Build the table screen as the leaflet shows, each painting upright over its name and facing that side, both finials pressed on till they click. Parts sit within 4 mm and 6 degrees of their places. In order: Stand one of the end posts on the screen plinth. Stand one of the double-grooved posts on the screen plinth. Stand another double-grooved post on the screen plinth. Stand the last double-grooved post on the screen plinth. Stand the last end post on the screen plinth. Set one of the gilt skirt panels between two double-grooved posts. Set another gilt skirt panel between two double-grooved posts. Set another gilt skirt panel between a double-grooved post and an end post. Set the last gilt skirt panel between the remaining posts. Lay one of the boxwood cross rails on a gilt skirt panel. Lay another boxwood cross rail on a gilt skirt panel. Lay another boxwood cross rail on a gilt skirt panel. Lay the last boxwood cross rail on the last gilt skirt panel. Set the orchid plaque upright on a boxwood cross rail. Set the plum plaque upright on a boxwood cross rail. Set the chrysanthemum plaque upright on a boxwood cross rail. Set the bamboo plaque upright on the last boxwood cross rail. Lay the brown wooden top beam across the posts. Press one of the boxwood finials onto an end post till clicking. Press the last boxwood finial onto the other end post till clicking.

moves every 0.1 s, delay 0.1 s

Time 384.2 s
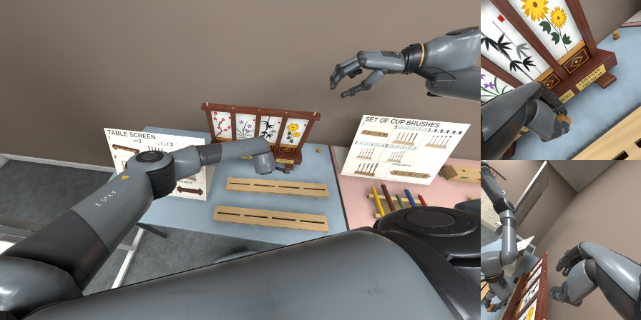C555 R575566363454588514417452528031t517523624i526570624m506570624r487540567e618521268 L527661357500600504487504401011t517468623i525440625m506440624r487458558e450576296 E488555

L492486496499499494500t501491497i499507498m500503498r500499499
L485477496498497492500t501494498i500505498m500502499
L479468497498496489500t501493498
L474463502498495489500t501491497i500506498m500503499
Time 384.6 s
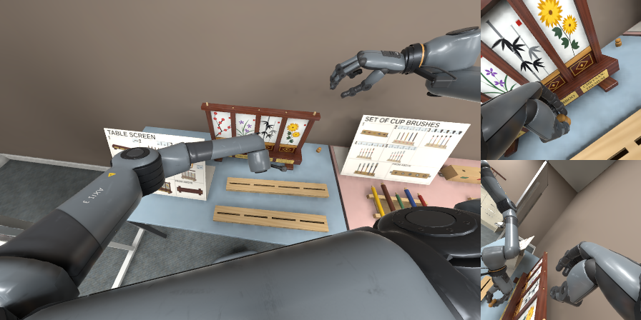C555 R575566363454588514417452528031t517523624i526570624m506570624r487540567e618521268 L523655356508600503490504401012t516469623i525441625m506440624r486457557e441574297 E488555

L470461507498495492500t502487497i499507498m500504499
L469461513497494495500t502485496i499509498m500505498
L469462517497492498500i499509497m500506498r500500499
L469462519498492499500t502487496
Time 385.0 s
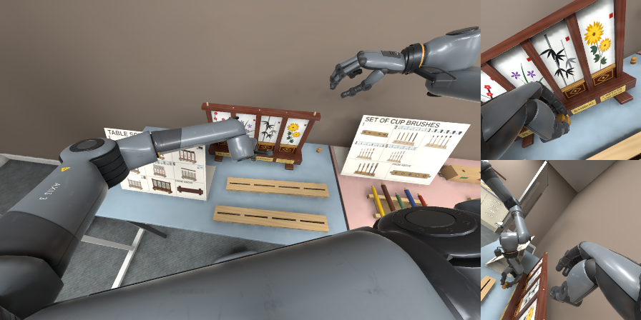C555 R575566364454588514417452528031t517523624i526570624m506570624r487540567e618521268 L510636359521598502500502400011t516468623i525440625m506440624r486457557e421564297 E488555

L468462519498492499500t502489497i499508497m500505498
L466463516498491500500t502490497i499507498m500504498
L466463514498489500500t502491498i500506498m500503499
L465464511497488501500t501492498
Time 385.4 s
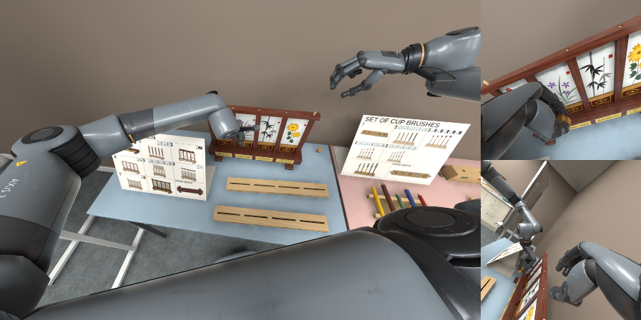C555 R575566363454588514417452528031t517523624i526570624m506570624r487540567e618521268 L495620367521598503514500401011t517468623i525441625m506440624r486457556e412555295 E488555

L464463510497487502500
L466464511498486503500t501492498m500502499
L468466514498486505500t501493498i500505498
L471468522499486506500
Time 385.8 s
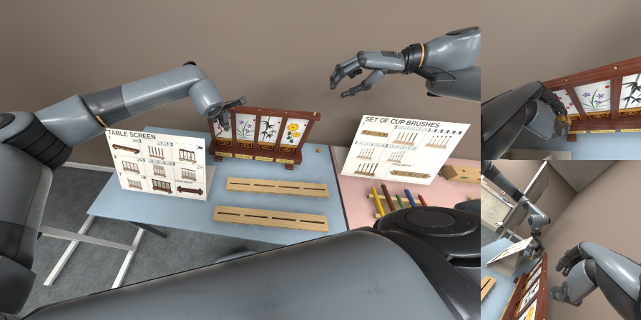C555 R575566364454588514417452528031t517523624i526570624m506570624r487540567e618521268 L480604372518598503534497406012t516469624i525441625m506440624r486457556e408546293 E488555

L474471529500486508500r500500501
L479475534500486510500t501491498i500506499
L483479536500487510500t502489497i499507498m500503498
L487486530501490508500m500504498
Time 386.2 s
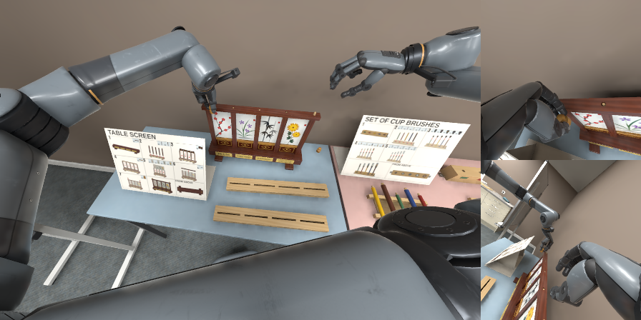C555 R575566363454588514417452528031t517523624i526570624m506570624r487540567e618521268 L468591385505600505553501416012t516468623i525441625m506440624r486457557e418539298 E488555

L490494522501493506500r500500499
L494501512501496504500t501490497m500503499
L497504505501498502500
L498503501
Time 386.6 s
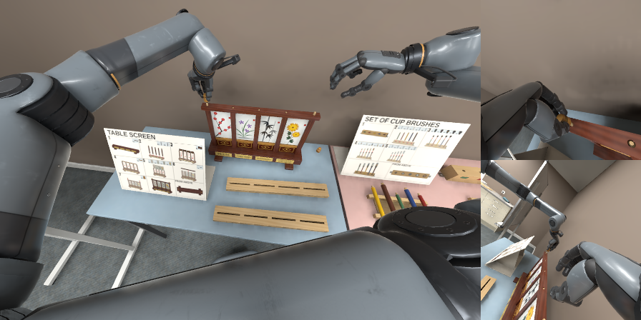C555 R575566363454588514417452528031t517523624i526570624m506570624r487540567e618521268 L464589393497600505561506421011t516468623i525441625m506440624r486457556e424538300 E488555

L500501500
hold
hold
hold
hold
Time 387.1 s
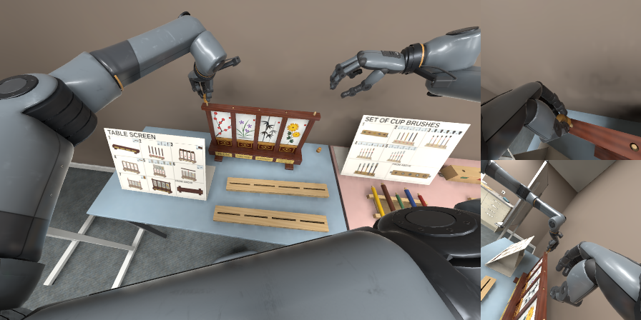C555 R575566363454588514417452528031t517523624i526570624m506570624r487540567e618521268 L464590393497600506561507421012t516468623i525441625m506440624r486457556e425538300 E488555

hold
L500501500
L500502500
L500503500
L500504500
L500505500
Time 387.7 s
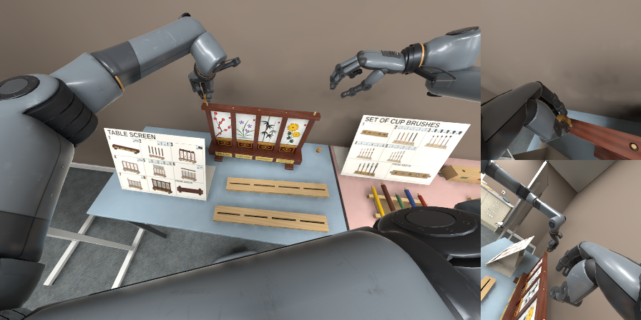C555 R575566363454588514417452528031t517523624i526570624m506570624r487540567e618521268 L464591393497600506561507421012t516468623i525441625m506440624r486457556e425538301 E488555

L499505500
L499505500
L500504500t503490498
L500504500
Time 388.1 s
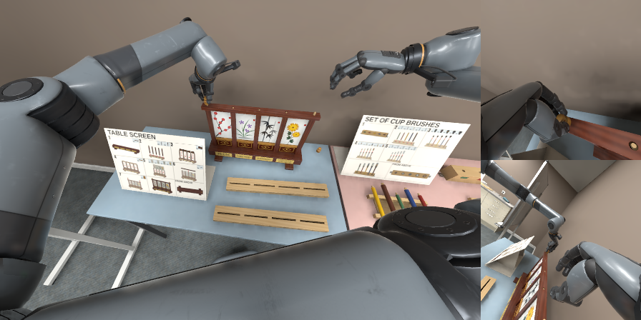C555 R575566363454588514417452528031t517523624i526570624m506570624r487540567e618521268 L464593393497600506561507421011t516468623i525441625m506440624r486457556e425539301 E488555

L500505500
L500505500
L499505499t501492497i500506498
L499507499t501492498m500502500
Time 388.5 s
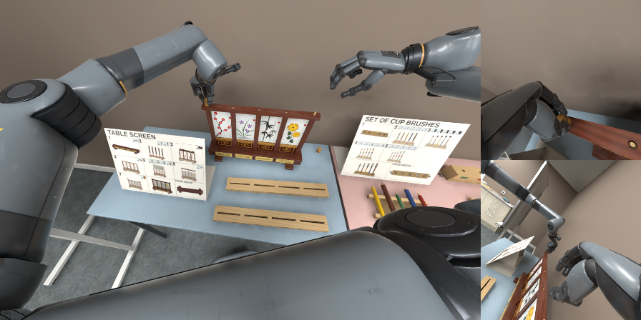C555 R575566364454588514417452528031t517523624i526570624m506570624r487540567e618521268 L464594393497600506561507421011t517468624i525441625m506440624r486457556e425540301 E488555

L499509500t501493498
L500511501t501491498m500503499
L499513500t502490497i499507498
L499514500t501494499i500505499m500501500r500501501
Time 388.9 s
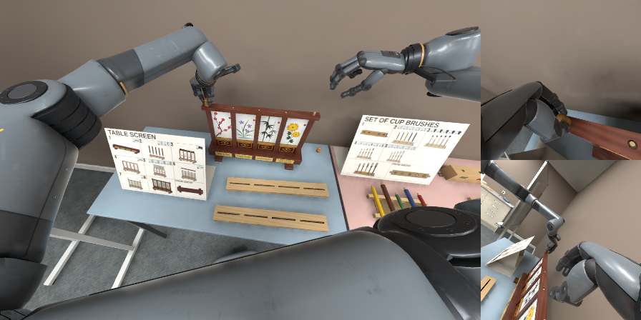C555 R575566364454588514417452527031t517523624i526570624m506570624r487540567e618521269 L464595394497600507561507421011t517468623i525441625m506440624r486457556e425540301 E488555

L499516501m500502500r500501502
L499501502499500500500r500501503
Lr500501503
L499503502t501493498m500503499
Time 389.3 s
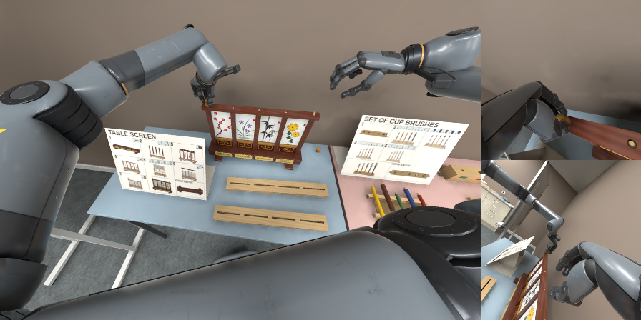C555 R575566364454588514417452527031t517523624i526570624m506570624r487540567e618521268 L464595394497600507561507421012t517468624i525440625m506440625r487458558e425540301 E488555

hold
hold
hold
hold
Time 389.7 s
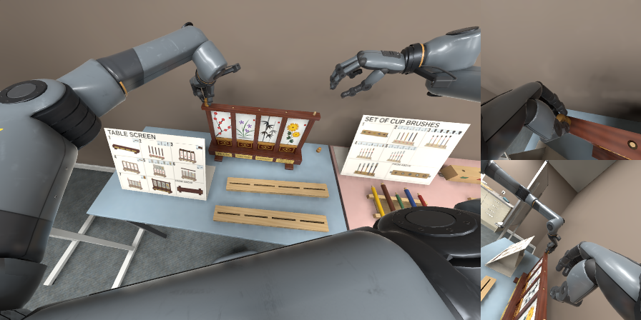C555 R575566364454588514417452527031t517523624i526570624m506570624r487540567e618521268 L464595394497600507561507421012t517469623i525441625m506440624r487459560e425540301 E488555

L500501501t501491498i500506498r500499499
hold
Lm500504499r500499498
Lt501490497i499507498m500504498
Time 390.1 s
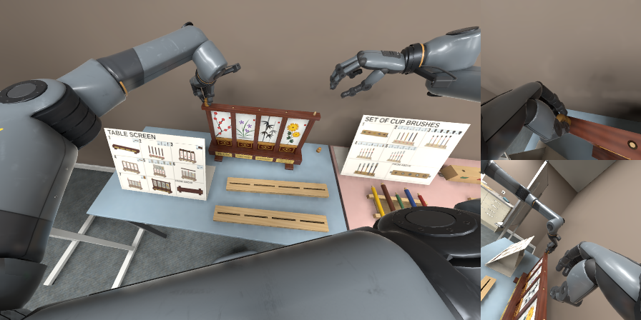C555 R575566364454588514417452528031t517523624i526570624m506570624r487540567e618521268 L464595393497600506561507421011t517468624i525441625m506440624r487458558e425540301 E488555

Lt501491497i500506498
Lt500496499i500502499m500501499
L500502500t500501500i500499500m500499500r500500501
Lt500501500i500499500
Lt500502500i500498500m500498500
Lt500502500i500498500m500497500
Lt500505500i501495500m500495500
Lt500511500i501487499m500489500r500501504
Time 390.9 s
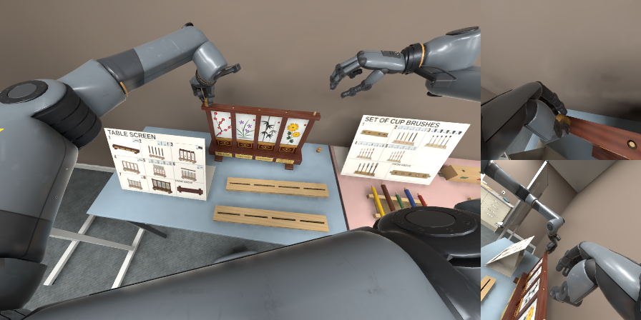C555 R575566364454588514417452528031t517523624i526570624m506570624r487540567e618521268 L464595393497600506561507421018t516471623i525438625m506437624r487458559e425540301 E488555

Lt500509500i501489499m500491500r500502506
Lt500504500i501494500r500502506
Lr500501504
hold
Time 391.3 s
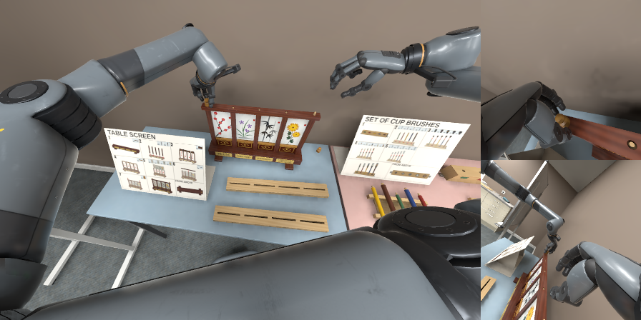C555 R575566364454588514417452528031t517523624i526570624m506570624r487540567e618521268 L464595393497600506561507421036t516480623i526427625m506427624r487460565e425540301 E488555

hold
Lt500499500r500500501
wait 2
Rt500499500i500502500m500502500
R501505501499502500500t500494500i501506500m500506500 L499497499
R504512503498505499500 L500492499
R509522505497509498500 L501485496
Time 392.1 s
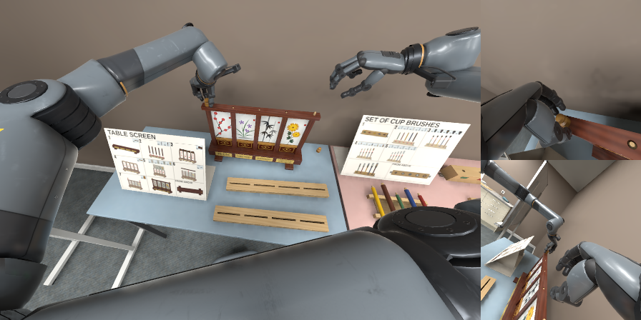C555 R575568364454588514417452530037t516520624i526574624m506574625r487540567e618521268 L464594393497600506561507421035t517478624i526428625m506427624r487460567e425539301 E488555

R513531506496514497500 L502479490
R517539508495517496500 L504478480
R519543509495519496500 L506478470
R519545509495520496500 L508480462499500501500
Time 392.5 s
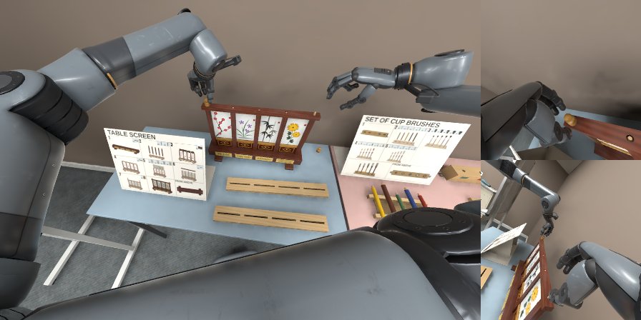C555 R582582367462591517424459550042t516517624i526576624m506576625r487540567e618521267 L465585387497600507561507421035t517478624i526428625m506427624r487460567e419534298 E488555

R520546509494520495500 L509483457
R520546509494520495500 L509485458
R519546510494521495500 L508486462
R518546512494521495500 L506490471
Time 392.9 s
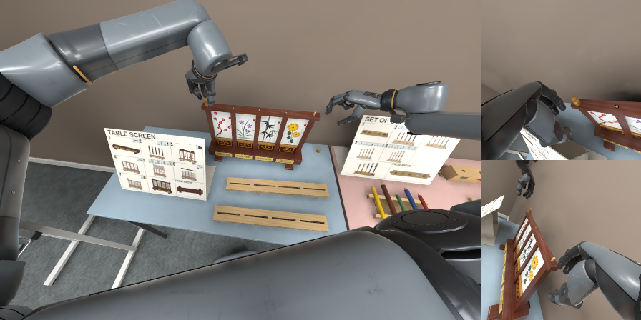C555 R591603371474595518441469575042t516517624i526576624m506576625r487540567e619526269 L469578369496600507561508421035t517478624i526428625m506427624r487460567e412529295 E488555

R517546514494520496500 L504494481499500500500
R515546517495519496500 L502497490
R513546519495519495500
R513546520494519495500
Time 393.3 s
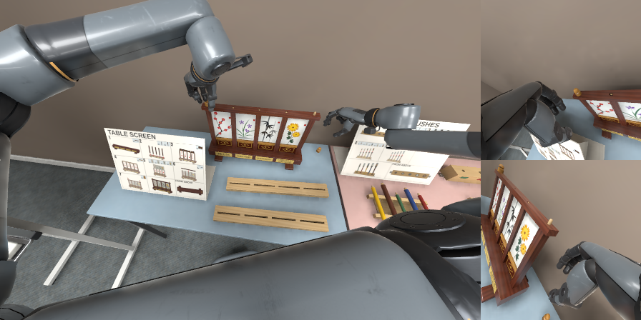C555 R599624377485598516464480591042t516517624i526576624m506576625r487540567e620537275 L471575362496600506561508421035t517478624i526428625m506427624r487460567e411527293 E488555

R512545520495519496500 L500500500
R512545520495519496500
R513545519495519496500
R512541519496517495500
